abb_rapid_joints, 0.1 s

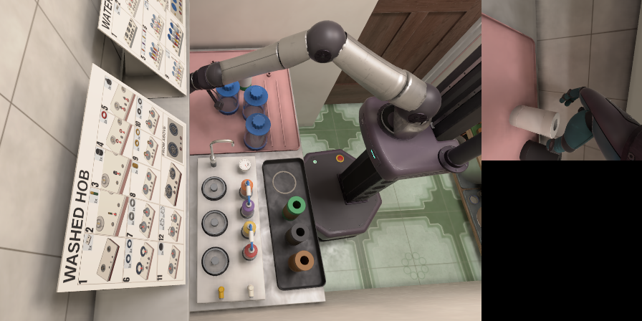R joints 21 64 1 62 -36 -3 -25, 781 -287 949, 30 -64 -71, 91 42 0, 78, tips 16 0 124, 24 93 125, 7 94 125, -10 41 66, -21 39 60. Torso joints 748. Base. Camera 663 402 1881, -8 -37 -92, -99 14 3
MoveAbsJ [21.3,64.4,1.1,62.0,-36.4,-2.6,-24.7], vmax, fine, tool0;
g_MoveTo 78.5;
Set_thumb [15.5,0.1,124.2];
Set_index [23.8,93.2,125.5];
Set_middle [6.7,94.0,125.2];
Set_ring [-9.8,40.5,66.3];
Set_little [-21.3,39.3,59.7];
Set_torso [747.6];
Set_base [0.0,0.0,0.0];

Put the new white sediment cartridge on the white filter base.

MoveAbsJ [25.3,69.6,6.4,55.6,-39.4,-0.6,-27.0], vmax, fine, tool0;
g_MoveTo 68.6;
Set_thumb [14.5,6.1,124.2];
Set_index [23.8,89.2,125.5];
Set_middle [6.7,89.0,125.2];
Set_little [-21.0,39.3,59.3];
Set_base [0.1,-0.1,0.0];
